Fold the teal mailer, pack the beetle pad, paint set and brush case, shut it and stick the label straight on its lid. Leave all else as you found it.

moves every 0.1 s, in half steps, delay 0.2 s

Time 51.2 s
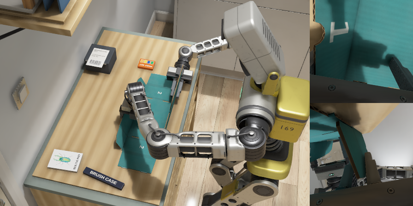C551 R520847541476526406597500475014e603822610 L480860514499600501597502475110e504795446

hold
R497504500499500502494
hold
hold
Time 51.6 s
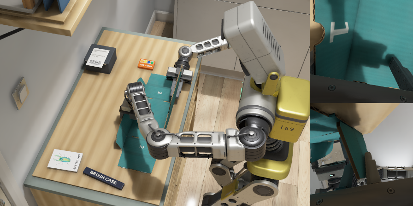C551 R520847541476526407597500475014e603822610 L480860514499600501597502475110e504795446

R499502502500502500497
hold
R499502502
hold
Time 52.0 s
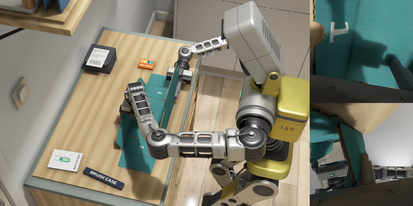C551 R520847541475525407597501474003e603822609 L480860514499600501597501475110e504795446

R499502502501500498497
hold
hold
L504486498
L507456498
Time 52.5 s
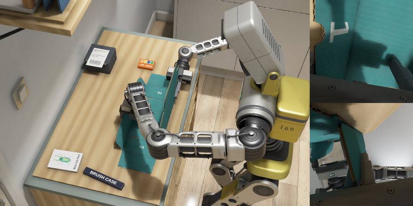C551 R520847541475525407597501475002e603822609 L480860514499600501597501475110e504795446

L504416501
L504398493503502500500
L509410465508502488500e498460448
L516434432515502476460e501478416
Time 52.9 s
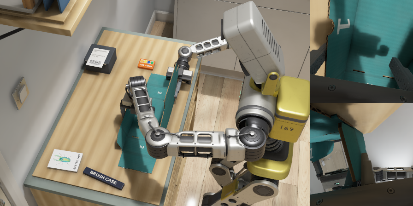C551 R520847541475525406597501475002e603822609 L482842513499600502597502474110e503789444

L522454411520504467460e511502393
L525470400524506463460e520516388
L524488396530508460460e532528387
L521502396534510458460e538532398
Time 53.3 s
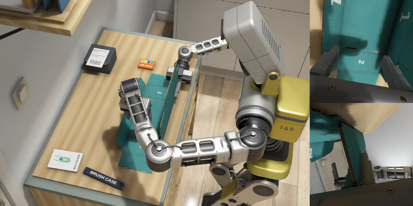C551 R520847541475525407597501475002e603822609 L486834496519597515595486471069e504787423

L520514398537512458461
L523524401538512459500
L537536408536514465500
L552544421532512472500
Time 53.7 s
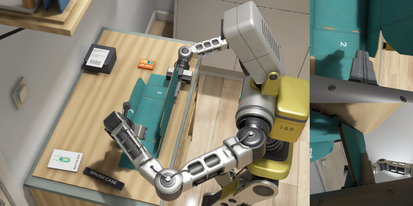C551 R520847541475526407597501475002e603822610 L490836474549580535584467457000e513795403

L570550450527510481500
L581554480519506487500
L567552529511502494500
L545544568e493522518
